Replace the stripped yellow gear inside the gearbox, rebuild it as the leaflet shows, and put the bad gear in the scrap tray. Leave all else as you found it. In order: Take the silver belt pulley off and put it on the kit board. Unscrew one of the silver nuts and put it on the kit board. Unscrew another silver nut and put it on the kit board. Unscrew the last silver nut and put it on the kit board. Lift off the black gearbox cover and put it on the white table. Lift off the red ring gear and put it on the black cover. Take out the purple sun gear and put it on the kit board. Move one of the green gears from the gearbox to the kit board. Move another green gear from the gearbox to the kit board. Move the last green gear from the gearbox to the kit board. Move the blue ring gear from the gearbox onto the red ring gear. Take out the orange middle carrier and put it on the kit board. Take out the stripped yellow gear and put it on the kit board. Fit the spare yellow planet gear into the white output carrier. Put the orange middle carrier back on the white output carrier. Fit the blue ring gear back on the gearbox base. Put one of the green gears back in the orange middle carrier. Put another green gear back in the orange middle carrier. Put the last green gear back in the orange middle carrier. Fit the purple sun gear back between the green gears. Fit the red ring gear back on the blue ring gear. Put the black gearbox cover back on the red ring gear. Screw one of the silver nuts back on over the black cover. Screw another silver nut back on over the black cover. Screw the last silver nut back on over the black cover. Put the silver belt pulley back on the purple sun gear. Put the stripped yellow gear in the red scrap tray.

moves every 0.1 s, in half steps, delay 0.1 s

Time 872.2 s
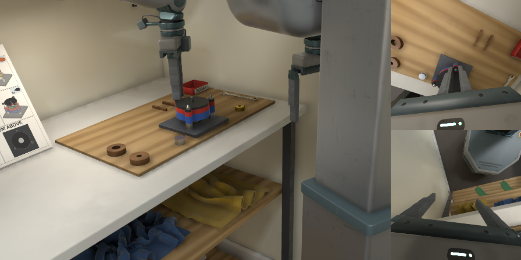C524 R574621535500600500410500456128e645571491 L481606548500600500509500600017e432509485

L500498497500354500500
L499498496500352500500e503516497
L500498497500354500500
L497498497500354500500e501508499
L500498497500354500500
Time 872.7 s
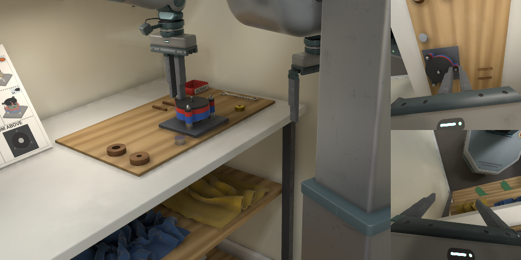C524 R574621535500600500410500456128e645570491 L481606548500600500417500555017e431512484

L500498497500354500500
L500498497500354500500
L500500497500354500500e503520494
L499498499500352500500
L500498497500352500500
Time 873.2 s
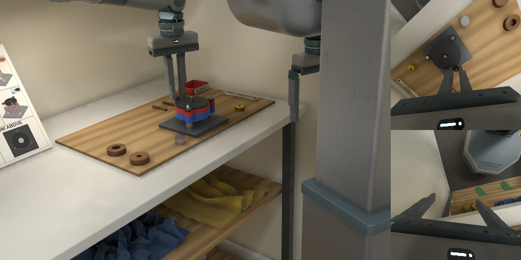C524 R574621535500600500410500456128e645571491 L481606548500600500411500454017e431516483

L500498497500354500500e503520494
L499498496500354500500
L499498499500354500500
L500498497500384500500e503516494
L499498499500430500500
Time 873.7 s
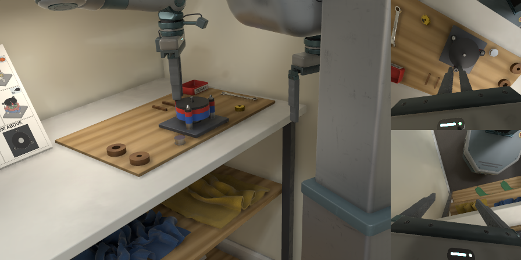C524 R574621535500600500410500456128e645571491 L481606548500600500498500400017e431520481

L499498499501472501500
hold
L500498497
L500498497501500499500
hold
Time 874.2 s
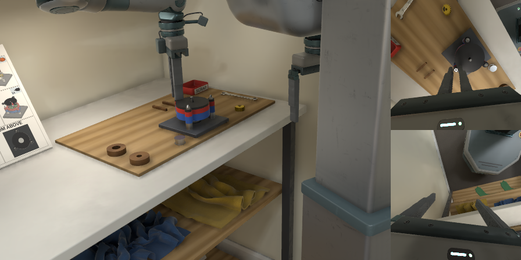C524 R574621535500600500410500456128e645571491 L481606548500600500528500404017e432521481

hold
L500498497500548500489
L500498497500594500500
L500498497500634500500e501476510
L499498499500644500500
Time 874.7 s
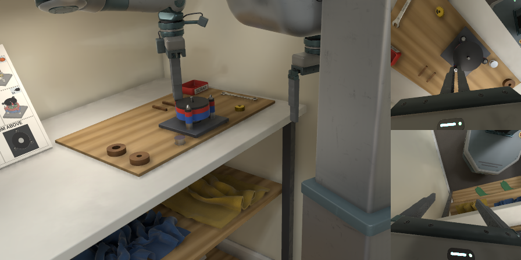C524 R574621535500600500410500456128e645571491 L481606548500600500507500400010e431520481

L499498499500646500500
L499498499500646500500
L499498499500646500500e504484507
L499498499501646499500
L499498499501646499500e502480509
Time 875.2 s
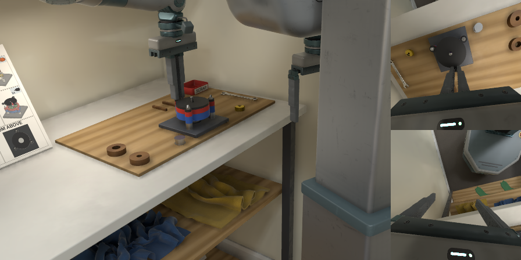C524 R574621535500600500410500456128e645571491 L481606548500600499417500444009e431516483

L499498499501646499500
L499498499501646501500
L499498499501646501500e505482509
L500498497501648501500
L500498497500648500500
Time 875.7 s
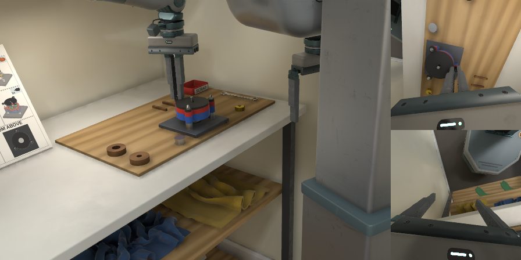C524 R574621535500600500410500456128e645571491 L481606548500600499411500546009e431512484

L500498497500646500500
L500498497500646500500e505488506
L500498497501646499500
L500498497501646499500
L500498497500646500500e504490504
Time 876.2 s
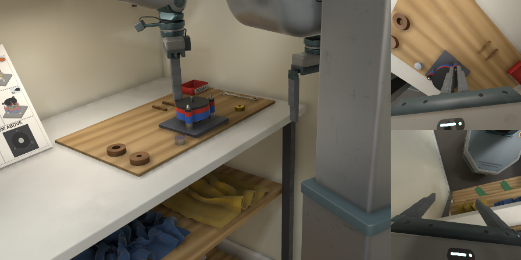C524 R574621535500600500410500456128e645571491 L481606548500600500498500600009e432509485

L500498497500646500500
L500498497500648500500
L500498497500648500500e504492504
L500498497500646500500
L500498497500646500500
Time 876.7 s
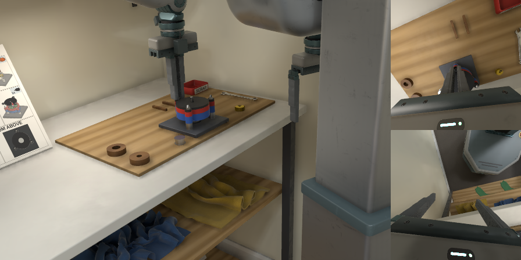C524 R574621535500600500410500456128e645570491 L481606548500600500587500550009e432507486

L500498497500640500500e504494504
L500498497500570500500
L500498497500478500508
L500498497500400500500e503506500
L499498499500364500500
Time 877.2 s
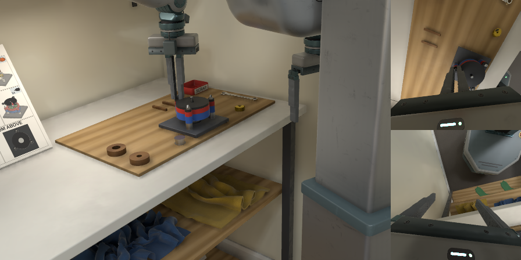C524 R574621535500600500410500456128e645571491 L481607548499600500598501482016e432506486

L499496499500354500500
L499498499500352500500e500508497
L497498497500354500500
L497498497500354500500
L500498497500354500500
